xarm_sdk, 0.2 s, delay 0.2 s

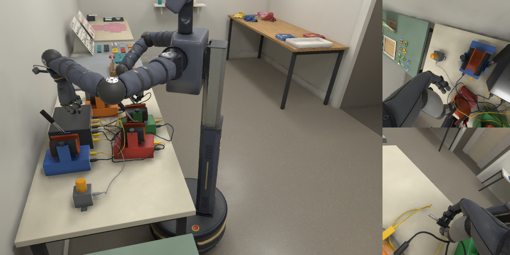R 387 -166 914, 14 5 -99, -78 -61 -14, 10, tips 14 33 125, 23 59 125, 7 58 126, -10 42 56, -22 41 51. L 440 371 1133, -24 -63 -74, 14 -78 61, 29, tips 15 -25 124, 23 -68 126, 6 -69 125, -10 -40 66, -22 -39 59. Base. Camera -210 1381 1711, 13 -84 -52, -98 -17 4
right.set_servo_cartesian([386.7, -165.6, 914.1, -171.9, -2.9, -52.2])
right.set_gripper_position(89)
right.move_thumb(14.4, 33.3, 124.7)
right.move_index(23.3, 58.6, 125.4)
right.move_middle(6.8, 58.1, 125.6)
right.move_ring(-10.3, 42.2, 56.2)
right.move_little(-21.7, 41.4, 51.2)
left.set_servo_cartesian([440.3, 371.2, 1132.6, 140.5, 15.7, -2.7])
left.set_gripper_position(253)
left.move_thumb(14.6, -24.9, 124.3)
left.move_index(23.3, -68.4, 125.6)
left.move_middle(6.1, -68.6, 125.2)
left.move_ring(-9.8, -40.3, 65.8)
left.move_little(-21.6, -39.2, 59.2)
base.move(0.0, 0.0, 0.0)

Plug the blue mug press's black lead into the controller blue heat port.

right.set_servo_cartesian([414.9, -155.6, 925.7, -166.0, -4.2, -30.2])
right.set_gripper_position(0)
right.move_thumb(17.6, 59.3, 114.8)
right.move_index(21.6, 46.7, 120.9)
right.move_middle(5.7, 46.8, 120.4)
right.move_ring(-10.5, 42.4, 56.0)
right.move_little(-20.9, 40.6, 51.6)
left.set_servo_cartesian([440.3, 371.2, 1132.5, 140.5, 15.8, -2.7])
left.set_gripper_position(257)
left.move_thumb(14.0, -24.3, 124.3)
left.move_index(23.3, -69.3, 125.6)
left.move_ring(-9.8, -40.4, 66.0)
left.move_little(-21.0, -39.0, 58.4)
